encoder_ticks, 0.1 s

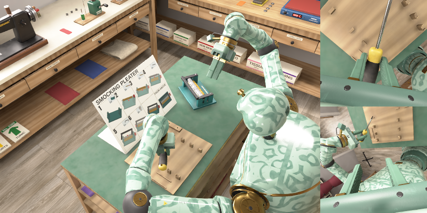R joints 131 62 -68 112 -77 107 -136, 372 -184 385, 10 63 -77, -14 -76 -64, 50. L joints 115 33 -91 109 136 -99 42, 457 81 140, -2 -17 -98, -90 -42 9, 28. Torso joints 249. Base. Camera 107 659 1097, 37 -60 -71, -87 -49 -4
3539,2754,1278,3317,1170,3262,506,50,3354,2426,1008,3286,3601,916,2522,28,249,0,0,2048

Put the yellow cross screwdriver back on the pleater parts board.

3539,2754,1278,3317,1170,3262,506,50,3402,2430,909,3284,3580,950,2784,0,249,0,0,2048
